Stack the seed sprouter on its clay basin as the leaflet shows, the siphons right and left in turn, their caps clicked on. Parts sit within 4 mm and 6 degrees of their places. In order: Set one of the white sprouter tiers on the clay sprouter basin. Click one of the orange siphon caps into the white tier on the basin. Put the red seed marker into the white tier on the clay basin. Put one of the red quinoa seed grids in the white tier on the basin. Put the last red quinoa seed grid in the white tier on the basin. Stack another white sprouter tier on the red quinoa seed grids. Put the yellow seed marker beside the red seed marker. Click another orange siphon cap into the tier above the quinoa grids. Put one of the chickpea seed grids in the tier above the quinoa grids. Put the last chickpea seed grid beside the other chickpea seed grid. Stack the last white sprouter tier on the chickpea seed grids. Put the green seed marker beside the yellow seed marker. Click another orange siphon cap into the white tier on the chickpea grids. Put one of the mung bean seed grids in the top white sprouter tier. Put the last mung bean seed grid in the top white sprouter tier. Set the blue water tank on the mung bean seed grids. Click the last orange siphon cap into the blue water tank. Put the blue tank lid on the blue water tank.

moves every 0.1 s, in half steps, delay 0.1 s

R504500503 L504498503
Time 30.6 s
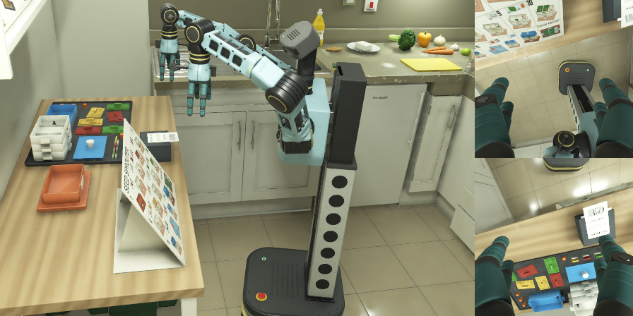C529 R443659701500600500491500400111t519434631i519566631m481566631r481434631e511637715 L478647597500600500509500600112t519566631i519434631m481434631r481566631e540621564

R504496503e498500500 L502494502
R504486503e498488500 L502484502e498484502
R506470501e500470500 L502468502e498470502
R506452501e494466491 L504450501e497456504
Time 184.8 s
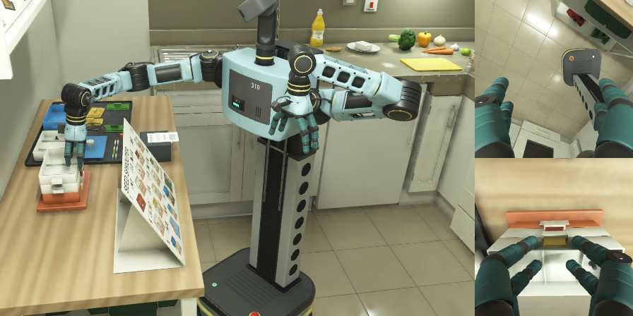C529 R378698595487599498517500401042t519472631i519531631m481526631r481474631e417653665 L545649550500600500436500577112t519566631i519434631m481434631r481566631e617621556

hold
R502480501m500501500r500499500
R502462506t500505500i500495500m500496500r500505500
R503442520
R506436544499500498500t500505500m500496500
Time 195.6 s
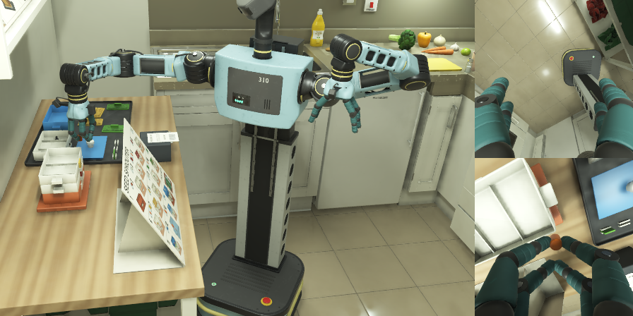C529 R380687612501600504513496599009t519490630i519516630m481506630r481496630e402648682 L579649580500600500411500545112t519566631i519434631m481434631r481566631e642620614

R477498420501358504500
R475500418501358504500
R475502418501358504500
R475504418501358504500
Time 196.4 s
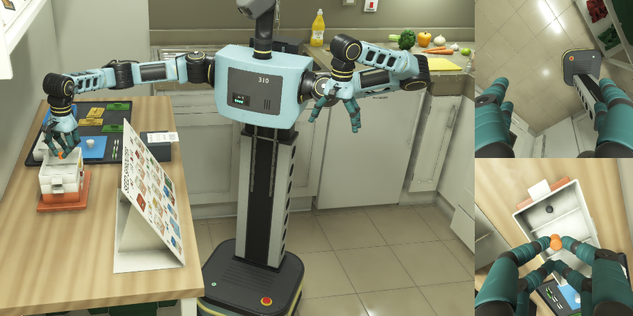C529 R372688587494600501402494519009t519490630i519516630m481506630r481496630e405648655 L579649580500600500411500545112t519566631i519434631m481434631r481566631e642620614

R490536472
R496532487
R499520496
hold
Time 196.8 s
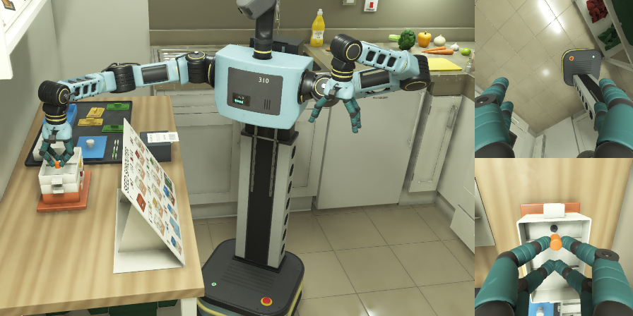C529 R370692580493600499402493483009t519490630i519516630m481506630r481496630e407649650 L579649580500600500411500545112t519566631i519434631m481434631r481566631e642621614

hold
hold
hold
R502502502
R502506502
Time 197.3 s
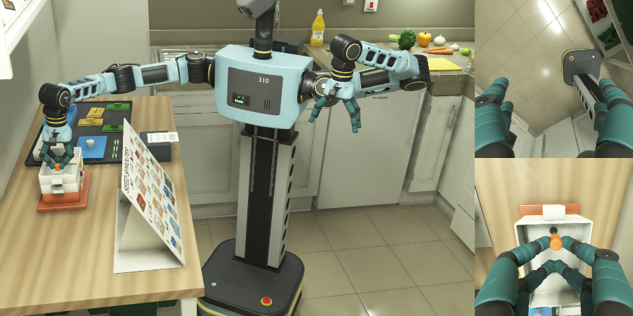C529 R370693580492600498402492482009t519490630i519516630m481506630r481496630e407649650 L579649580500600500411500545112t519566631i519434631m481434631r481566631e642621614

R500508502
R500510502498500502500
R500512500
R502512500t500512495i500475488
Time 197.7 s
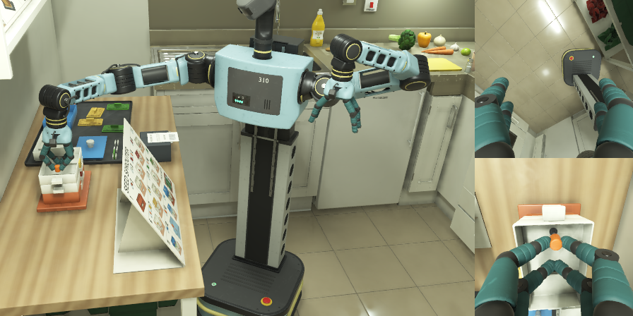C529 R370695580492600498402492482009t519490630i519516630m481506630r481496630e407650650 L579649580500600500411500545112t519566631i519434631m481434631r481566631e642621614

R502514500
R502514502
R502514502
R502512502
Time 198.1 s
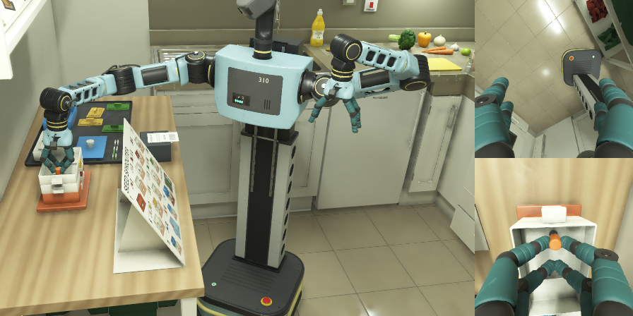C529 R370697580492600497402491482009t519489630i519515630m481506630r481496630e407651650 L579649580500600500411500545112t519566631i519434631m481434631r481566631e642621614

R502512502
R502512502
R502512502
R502512502
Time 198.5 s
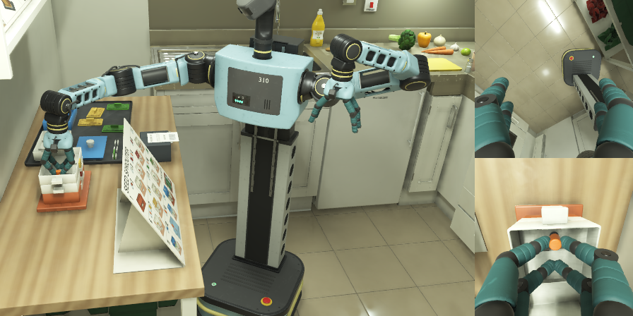C529 R370699580492600497402491482009t519489630i519515630m481506630r481496630e407651651 L579649580500600500411500545112t519566631i519434631m481434631r481566631e642621614

R502510502
hold
hold
hold
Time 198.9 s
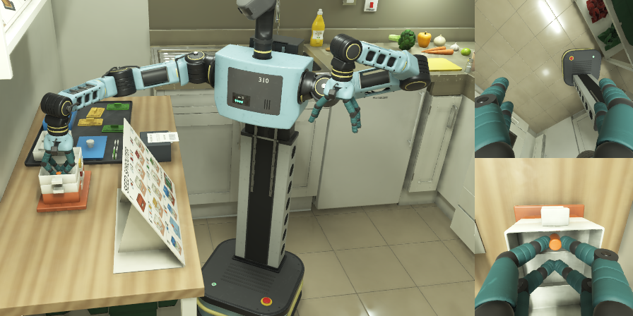C529 R370701580492600497402491482009t519489630i519515630m481506630r481496630e407652651 L579649580500600500411500545112t519566631i519434631m481434631r481566631e642621614

hold
R500502502t500520490i500468481m500470480r500529479
R500506502t500522488i500466478m500468477r500532476
R502508502
R502510502i500466478
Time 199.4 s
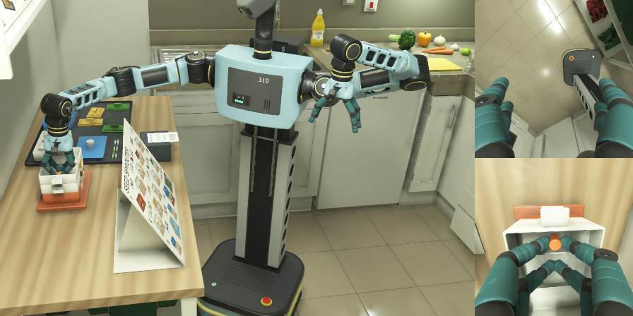C529 R370701580492600497402491482008t519490630i519514630m481506630r481496630e407652651 L579649580500600500411500545112t519566631i519434631m481434631r481566631e642621614

R502514502
R500516502t500521489
R500516502
hold
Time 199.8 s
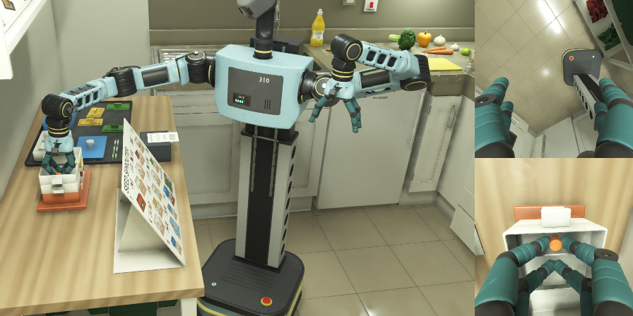C529 R370702580492600497402491482008t519490630i519515630m481506630r481496630e407653651 L579649580500600500411500545112t519566631i519434631m481434631r481566631e642620614

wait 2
R500508502
R500504502
R500498502
R500494502t500516493i500472485m500475484r500525483
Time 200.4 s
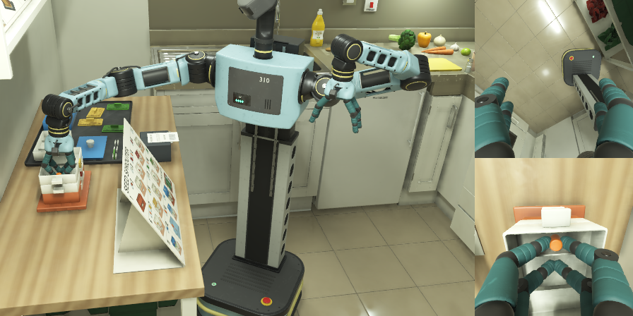C529 R370702580492600496402491483008t519491630i519515630m481506630r481496630e407653651 L580649580500600500411500545112t519566631i519434631m481434631r481566631e642620614

R500494502t500505498i500490496m500491496r500509496
Rt500499500i500501500m500501500r500499500
Rt500497500i500503500m500503500r500497500
Rt500496500i500504500m500505500r500495500
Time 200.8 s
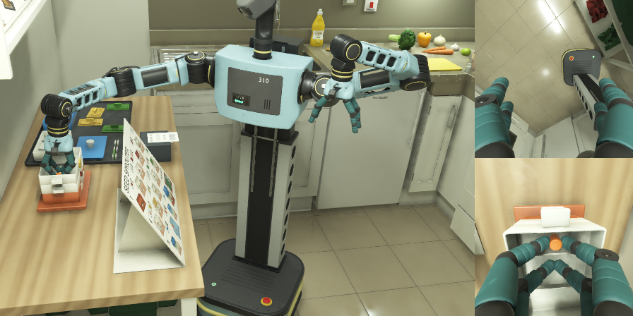C529 R370702580492600497402492482011t519489630i519516630m481507630r481495631e407652651 L579649580500600500411500545112t519566631i519434631m481434631r481566631e642620614

Rt500491500i500509500m500511500r500487500
Rm500511500r500487500
Rt500495500i500503500
Ri500497500m500504500r500495500
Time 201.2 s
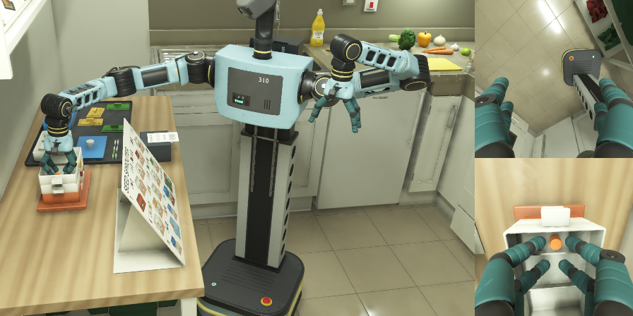C529 R370701580492600497402491482026t519481630i519524631m481516631r481485631e407652651 L579649580500600500411500545112t519566631i519434631m481434631r481566631e642621614

Rt500500501
hold
hold
hold
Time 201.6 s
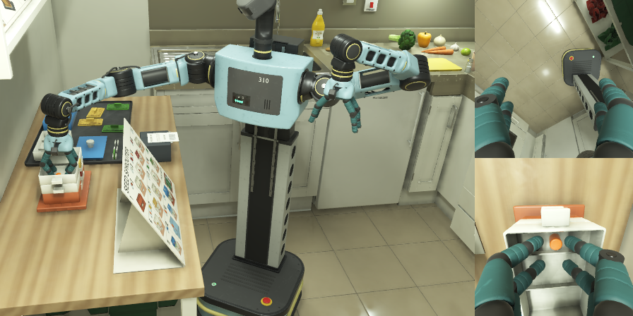C529 R370701580492600497402491482025t519479631i519521631m481520630r481480631e407652651 L579649580500600500411500545112t519566631i519434631m481434631r481566631e642621614

hold
R502478502
R502454502
R502426502
R501410508500504500500t500494500i500506501m500507501r500493501
R497416538502522500500t500493500
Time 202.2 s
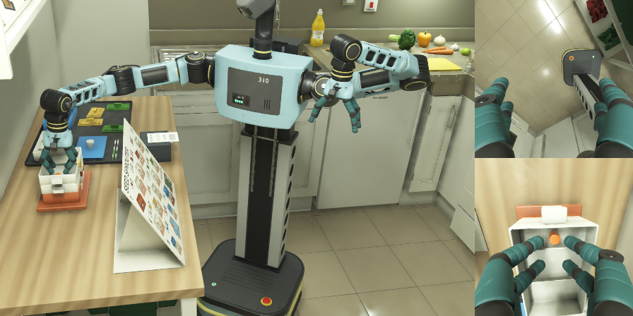C529 R370696580492600497402491482025t519480631i519521631m481520631r481480631e407650651 L579649580500600500411500545112t519566631i519434631m481434631r481566631e642621614

R493436576502548498500r500494500
R487470619503576496500i500503500m500503500
R483498653503598494500
R478516675503612494500
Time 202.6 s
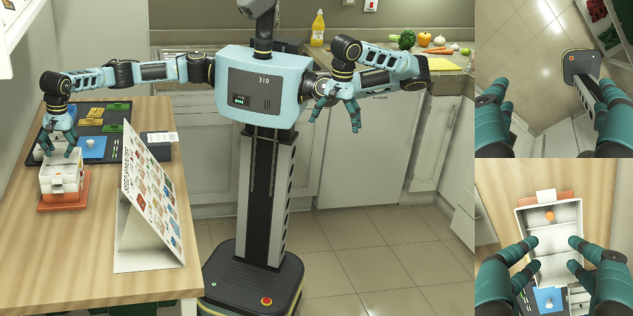C529 R369685588492600499400492501037t519473631i519526631m481526631r481473631e404647657 L579649580500600500411500545112t519566631i519434631m481434631r481566631e642621614

R478524685505618495500
R478526687505622495500
R480528687503622492500
R480532687501622492500
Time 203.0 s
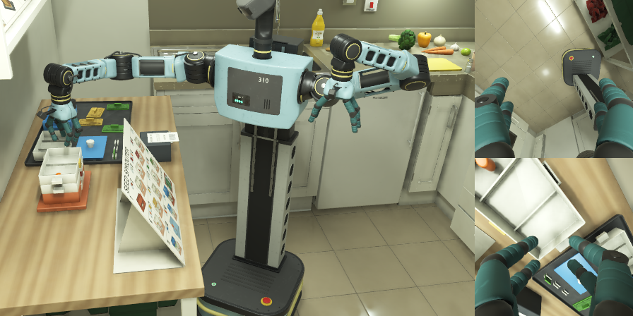C529 R365689615495600504418494557038t519473631i519527631m481527631r481473631e402647680 L579649580500600500411500545112t519566631i519434631m481434631r481566631e642621614

R480536687499620494500
R480538687497620494500e549456626
R480538687497620495500
R480538685495620495500
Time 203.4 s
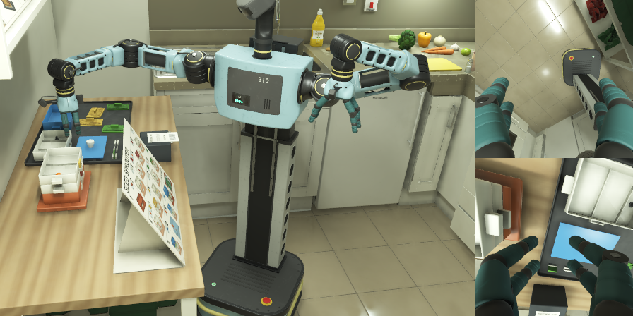C529 R362694644502600505469496595038t519473631i519527631m481527631r481473631e407641702 L579649580500600500411500545112t519566631i519434631m481434631r481566631e642620614

R480540685495618495500
R480540685495618495500
R480540685495618495500e552482562
R480540685495618495500e549492553
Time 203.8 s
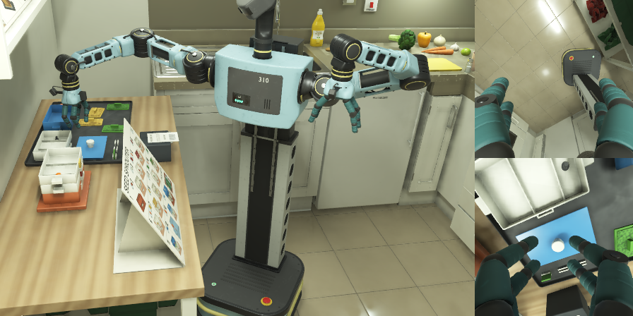C529 R358701672506600499532499595038t519473631i519527631m481527631r481473631e417635717 L579649580500600500411500545112t519566631i519434631m481434631r481566631e642620614

R480540683494618497500
R481540681496616497500
R482538675496612497500
R486530645498594498500
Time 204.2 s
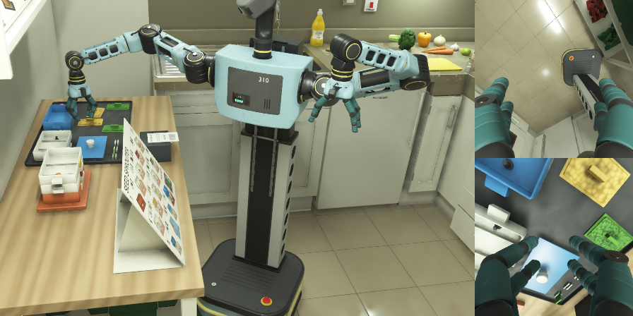C529 R355707700506599491582500557038t519473631i519527631m481527631r481473631e423634724 L579649580500600500411500545112t519566631i519434631m481434631r481566631e642620614

R491522610498570500500
R495512566500542500500
hold
R500500512502508502500
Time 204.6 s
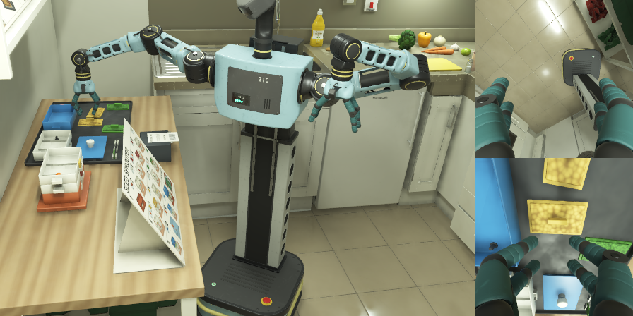C529 R352712720502599488599500517038t519473631i519527631m481527631r481473631e425636726 L579649580500600500411500545112t519566631i519434631m481434631r481566631e642620614

hold
hold
hold
hold
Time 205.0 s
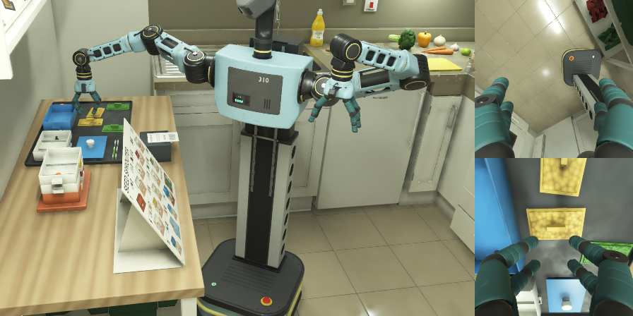C529 R352712721501599488599500513038t519473631i519527631m481527631r481473631e425636726 L579649580500600500411500545112t519566631i519434631m481434631r481566631e642620614

hold
hold
R501498496
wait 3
R502500500
hold
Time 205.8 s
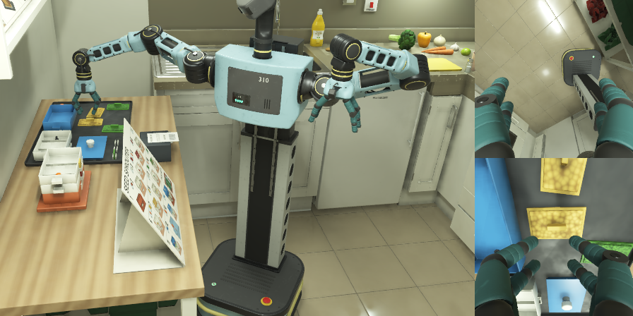C529 R352712721501599488599500514038t519473631i519527631m481527631r481473631e425636726 L579649580500600500411500545112t519566631i519434631m481434631r481566631e642620614

hold
R504514501
R508528501e497518504
R508540501500498498500
R506542501
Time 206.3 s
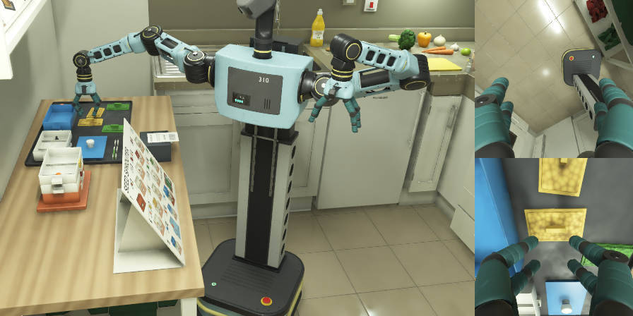C529 R353715721501599488599500514038t519473631i519527631m481527631r481473631e425636726 L579649580500600500411500545112t519566631i519434631m481434631r481566631e642620614

R504540501
R504534503
R504524501
R502512500
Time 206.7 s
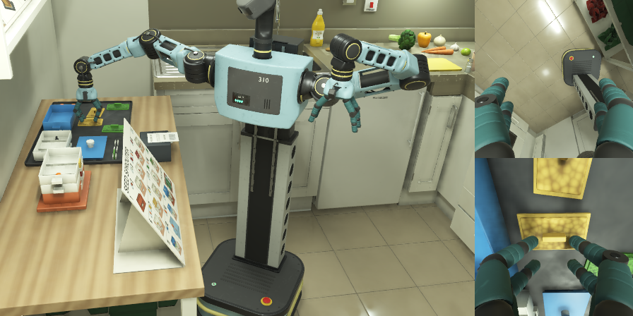C529 R353721721502599488599499514038t519473631i519527631m481527631r481473631e424640725 L579649580500600500411500545112t519566631i519434631m481434631r481566631e642620614

hold
Rt500505500i500495500m500495500r500505500
hold
Rt500506500i500495500m500495500r500505500
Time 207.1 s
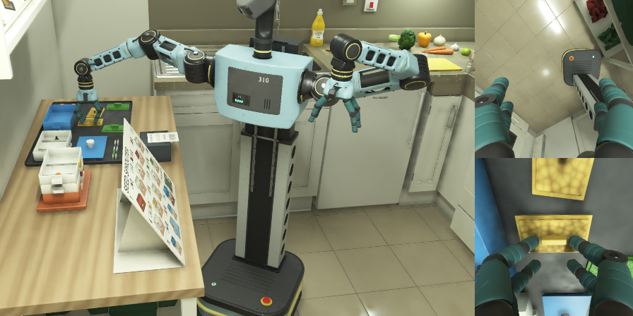C529 R353722721502599488599500514034t519475631i519525631m481525631r481475631e423640725 L579649580500600500411500545112t519566631i519434631m481434631r481566631e642620614

Rt500505500i500495500m500495500r500505500
Rt500501500i500499500m500496500r500505500
Rt500503499i500494498m500496499r500504499
Rt500507497i500489496m500492497r500507497
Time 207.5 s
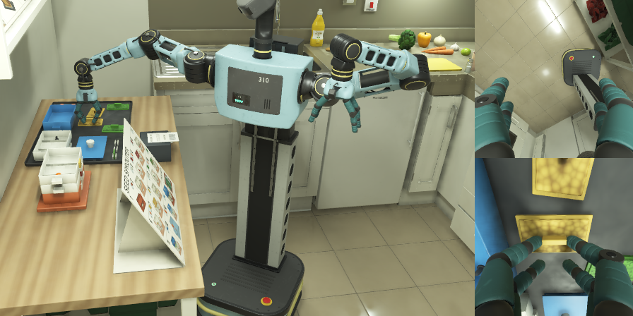C529 R353722721502599488599500514029t519478632i519523632m481520631r481481631e423640725 L579649580500600500411500545112t519566631i519434631m481434631r481566631e642620614

Rt500509497i500485495m500489496r500510496
Rt500509497
Rt500510498i500485496m500494498
hold
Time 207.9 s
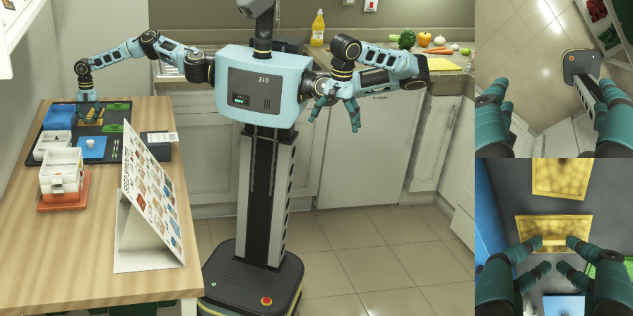C529 R353722721502599488599500514027t519479631i519522631m481510628r481489627e423640725 L579649580500600500411500545112t519566631i519434631m481434631r481566631e642620614

hold
hold
hold
R502480500
R502460498
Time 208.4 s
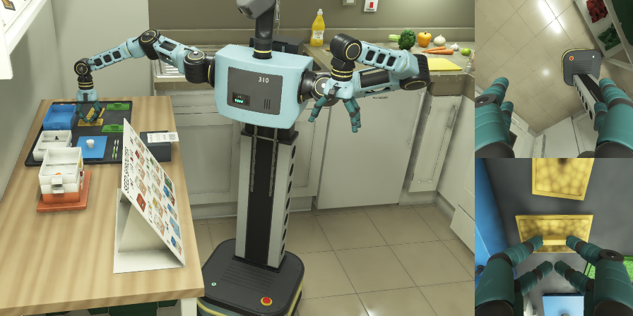C529 R353722721502599488599500514027t519479631i519522631m481508627r481491627e423640725 L579649580500600500411500545112t519566631i519434631m481434631r481566631e642620614

R502432498t500508497i500486495m500501500
R503414490i500486496r500499501
R508414461
R511424423i500485495m500499500r500501500
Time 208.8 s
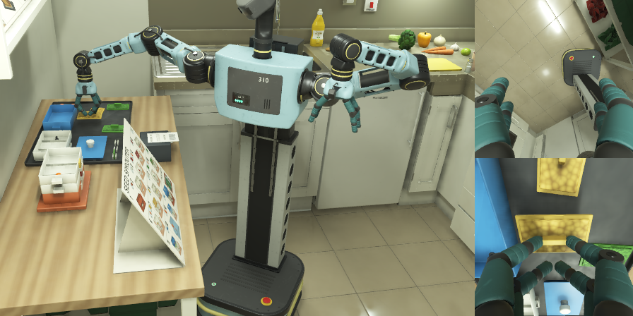C529 R353712720502599488599500514027t519479631i519522631m481509627r481490627e425637726 L579649580500600500411500545112t519566631i519434631m481434631r481566631e642620614

R512440383t500509497e506472499
R514454355500498500500
R517462339
R518466331
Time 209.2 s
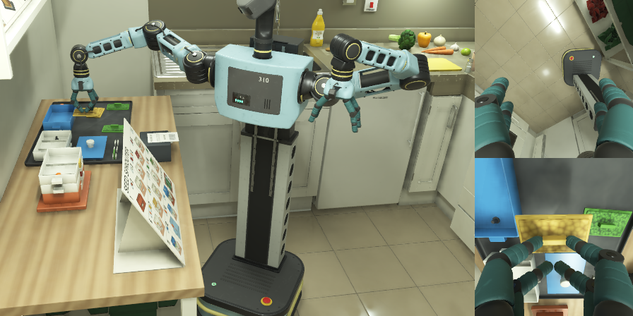C529 R355703703502599489599500515027t519479631i519522631m481508627r481491627e427631726 L579649580500600500411500545112t519566631i519434631m481434631r481566631e642620614

R520466327
R520468327498498500500e459506460
R520468327e452516453
R520468329
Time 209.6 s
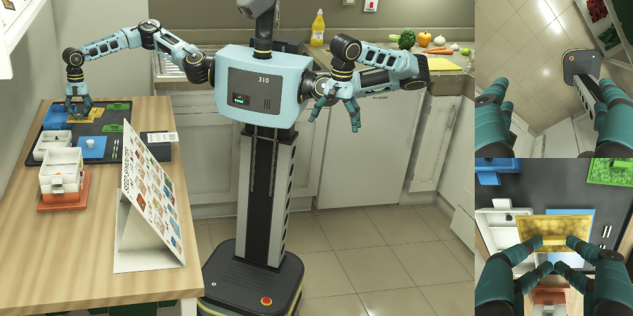C529 R357698677502599489599500515027t519479631i519522631m481508627r481491627e422629722 L579649580500600500411500545112t519566631i519434631m481434631r481566631e642620614

R520468329498498500500
R520468329
R520468329
R520468329
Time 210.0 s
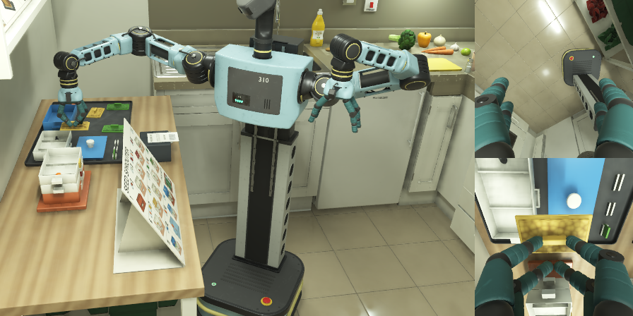C529 R360693650502599490599500517027t519479631i519522631m481508627r481491627e414633712 L579649580500600500411500545112t519566631i519434631m481434631r481566631e642620614

R520468329
R520470329498498500500
R519478333
R519486339
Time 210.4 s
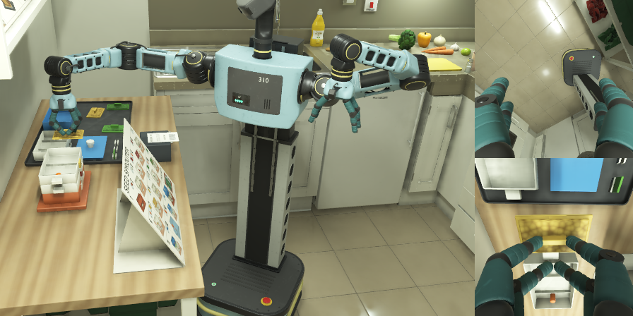C529 R363689624503599489599499517027t519479631i519522631m481508627r481491627e405643695 L579649580500600500411500545112t519566631i519434631m481434631r481566631e642620614

R517496367e489534373
R514500399
R510500441
R506500473
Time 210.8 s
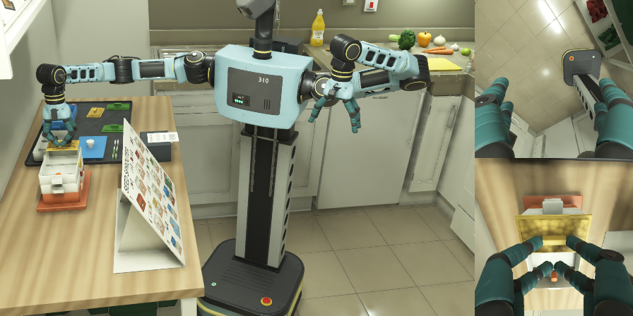C529 R365688603503599489598498517027t519479631i519522631m481508627r481491627e402650674 L579649580500600500411500545112t519566631i519434631m481434631r481566631e642620614

hold
hold
R500498500500500502500
hold
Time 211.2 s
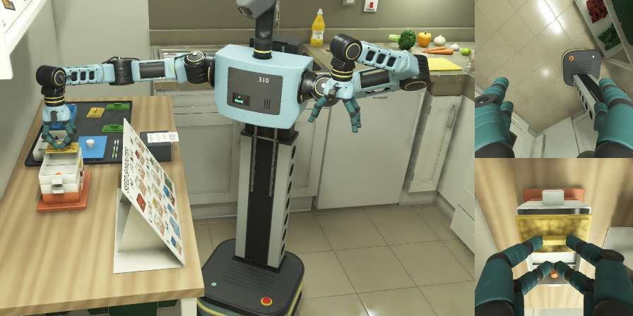C529 R365688601503599489598499518027t519479631i519522631m481508627r481491627e402651671 L579649580500600500411500545112t519566631i519434631m481434631r481566631e642621614

hold
R502508502498498498500
R501520504497498495500
R499532504
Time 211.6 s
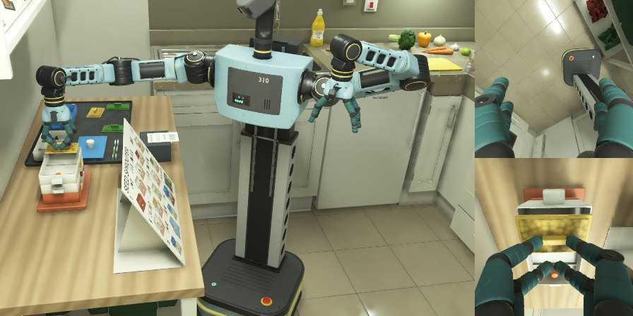C529 R365689601503599489598499518027t519479631i519522631m481508627r481491627e402651671 L579649580500600500411500545112t519566631i519434631m481434631r481566631e642621614

R501540504
R502542502
R502540502
R502534502
